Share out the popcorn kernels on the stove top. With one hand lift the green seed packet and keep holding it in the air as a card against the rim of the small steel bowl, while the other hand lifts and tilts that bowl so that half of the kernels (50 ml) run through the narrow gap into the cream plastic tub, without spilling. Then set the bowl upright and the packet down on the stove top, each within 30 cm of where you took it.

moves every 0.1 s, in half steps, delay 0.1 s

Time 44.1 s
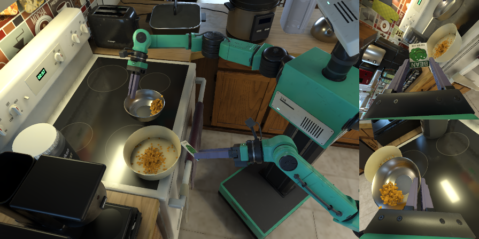C551 R443667415477572434425530559006e528635459 L507649337404527510527573563054e618654287

R507560510500500497500 L545500474528478484500
R505548504 L545500474528480486500
R504530498501500498500 L547502475527480485500
R504514498502500501529 L545502477527480485500
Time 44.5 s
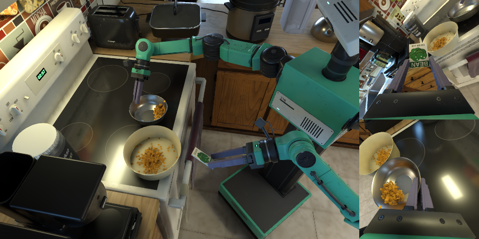C551 R444679419479572434426532559006e529639460 L515649332407536502524558578054e623654285

R506504499500500500500 L545500477528480484500
L545500477528480484500
L545502477527480485500
R501498498 L545502477527480485500
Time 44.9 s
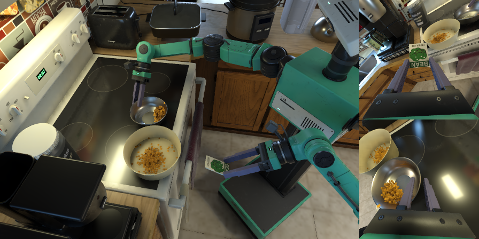C551 R444682419479573435426532559035e529639460 L526650326412548496515536592054e627652284

L544500479527480485500
L543500480525482487500
L532500484520486490500
L520500490513490493500
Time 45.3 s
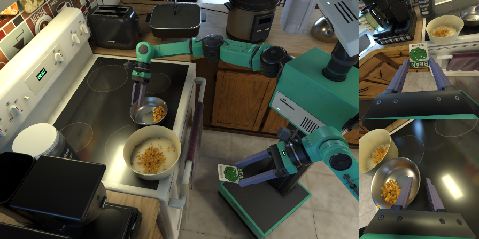C551 R444682419479573435426532559035e529639460 L535651322418557494505519598054e632650283

L511498496
hold
L503498500500500500500
hold
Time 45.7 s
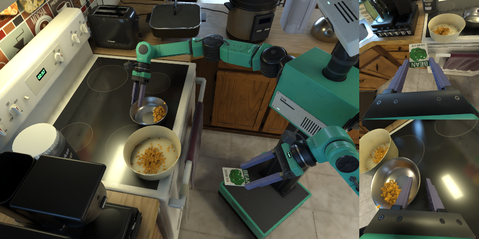C551 R444683419479573435426532559035e529639460 L538651320421561493500511599054e633650283

hold
hold
L501500498
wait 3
R506488505 L503498500
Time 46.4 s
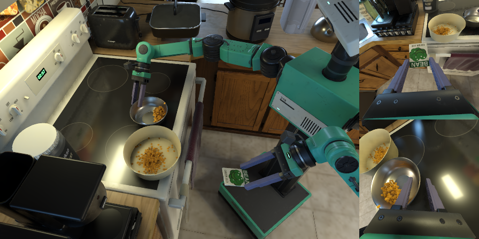C551 R444682419479573435426532559035e529639460 L538651320421561493500511599054e633650283

R507478510
R509462517
R515450517502502501500
R521448496505504504500
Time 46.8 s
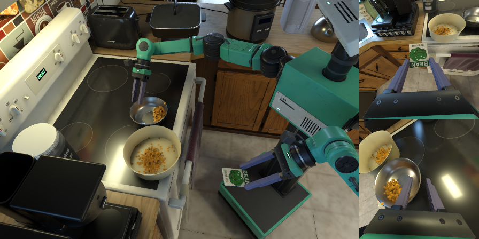C551 R444678421478573435426532560035e530638461 L538651320421561493500511599054e633650283

R526452470508508506500
R532466439511512509500
R537480415511516511500
R540492405513518513500
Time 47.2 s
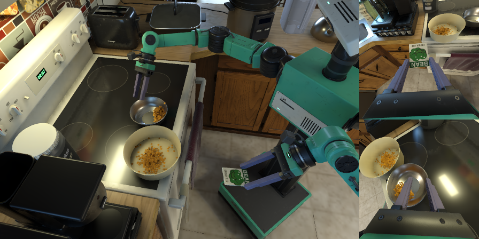C551 R449669415471575441429525566035e536634469 L538651320421561493500511599054e633650283

R540498402513516513500
R541500400513516513500
R543498402513518513500
R542498403514518511500
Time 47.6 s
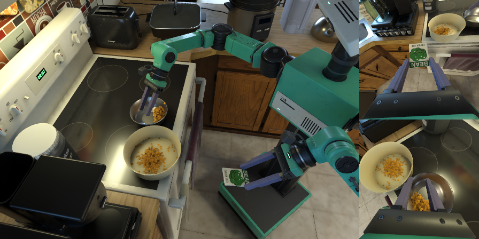C551 R457669394457577453436511576035e537633470 L538651320421561493500511599054e633650283

R540496405514518511500e454496442 Le501500498
R540498405513518513500
R542496406515520514500
R542496406515520514500
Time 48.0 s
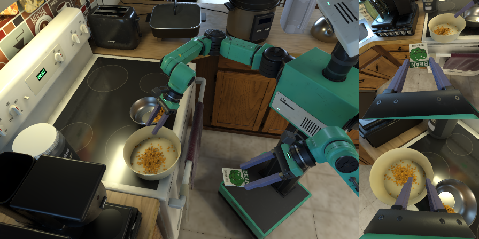C551 R466669373445577468447497584035e528633458 L538651320421561493500511599054e633650282

R542496406515518514500
R542498406513518513500
R541500410513518513500
R535508421511516511500
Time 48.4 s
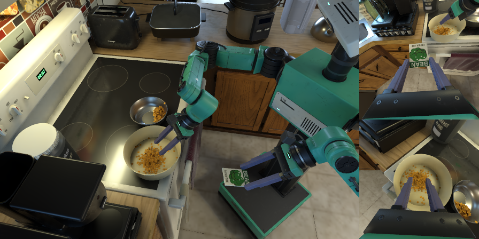C551 R474668353434574484460483590035e519631434 L538651319421561493500511599054e633649282

R530514435510512510500
R523518457508508506500
R514514478
R505508494500500503500
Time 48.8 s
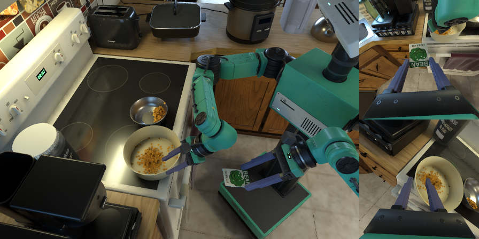C551 R480671338428570497471473592035e519631413 L538651319421561493500511599054e633649282

R502502501
hold
hold
hold
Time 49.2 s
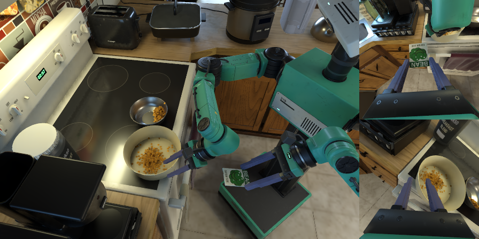C551 R481673337427569497471473592035e520631411 L538651319421561493500511599054e633649282

hold
R499498502
R498498503
hold
R500500503
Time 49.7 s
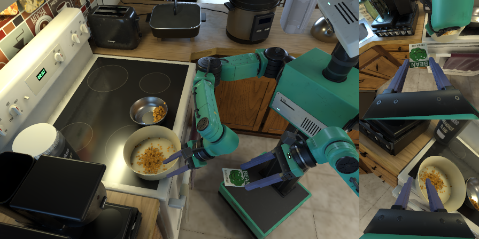C551 R481673337427569497471473592035e520631411 L538651319421561494500511599054e633649282

hold
hold
R496502502
R490508503
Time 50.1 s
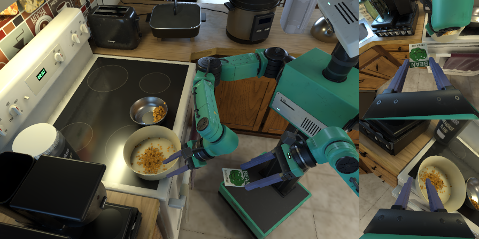C551 R480673337427569497471473592035e520631411 L538651319421561494500511599054e633649282

R482518501
R474524500
R470526502
R470526502
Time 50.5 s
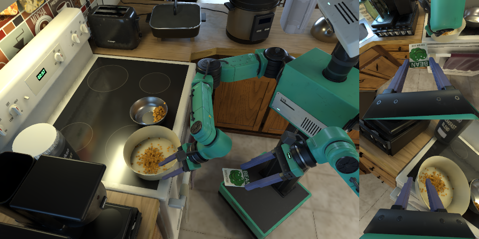C551 R476677337428569497471473592035e520633411 L538651319421561493500511599054e633649282

R479520501
R487512500500500500500
hold
hold
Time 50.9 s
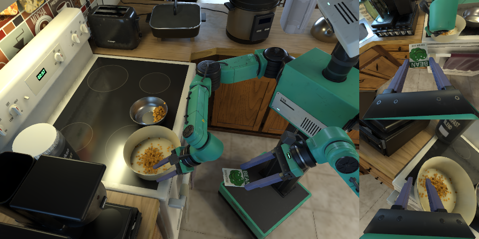C551 R471681337428569498471473592035e520635411 L538651319421561493500511599054e633649282

R502498501500500500464
R500498503
hold
hold
hold
